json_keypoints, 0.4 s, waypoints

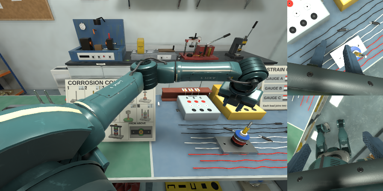R 335 -110 449, 0 0 -100, 0 -100 0, 110. L 623 59 196, 48 -1 -88, -3 -100 -1, 36. Base. Head 44 34. Camera 93 62 506, 60 57 -56, 69 -72 0
{"right": {"points": [335.1, -110.5, 569.3, 335.1, -45.4, 449.4, 335.0, -175.4, 449.3]}, "left": {"points": [564.9, 59.7, 301.5, 621.9, 31.2, 196.1, 623.5, 86.9, 196.6]}, "base": [0.0, 0.0, 0.000], "head": [0.766, 0.595]}

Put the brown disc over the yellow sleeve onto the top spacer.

{"right": {"points": [335.0, -110.5, 569.4, 335.0, -45.5, 449.4, 335.0, -175.5, 449.4]}, "left": {"points": [576.0, 206.8, 307.3, 633.0, 182.3, 200.9, 630.5, 237.9, 201.4]}, "base": [-0.2, 0.2, 0.000]}
